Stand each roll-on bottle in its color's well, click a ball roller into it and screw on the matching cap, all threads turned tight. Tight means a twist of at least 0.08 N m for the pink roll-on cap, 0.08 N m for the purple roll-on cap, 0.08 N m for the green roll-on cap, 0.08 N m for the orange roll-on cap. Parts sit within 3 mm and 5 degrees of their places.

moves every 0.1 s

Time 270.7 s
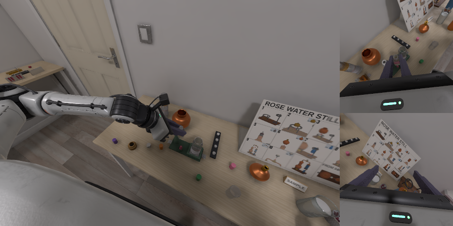C545 R646573253526555579591459498128e593593166 L515601321563573526539500408021e396549306 E520546

L468478532500491500500
L466484534500491500500
L465490536500490500500
L464497536500490500500
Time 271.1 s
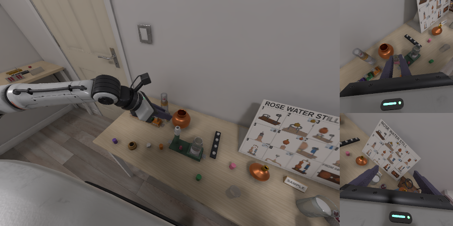C545 R646573253526555579591459498128e593593166 L500592336559573535551500414021e386543297 E520546

L464503536501490500500
L464507535501489500500
L464512535500489501500
L465515535500490501500
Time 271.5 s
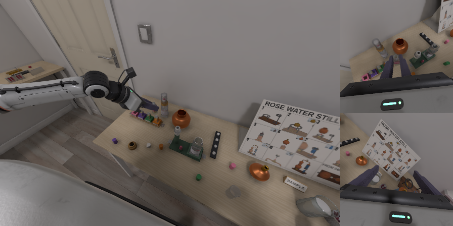C545 R646573253526555579591459498128e593593166 L482595353551573545566500424021e380542290 E520546

L465517534500490500500
L466517534501490500500
L466517534501490500500
L466517533500490500500
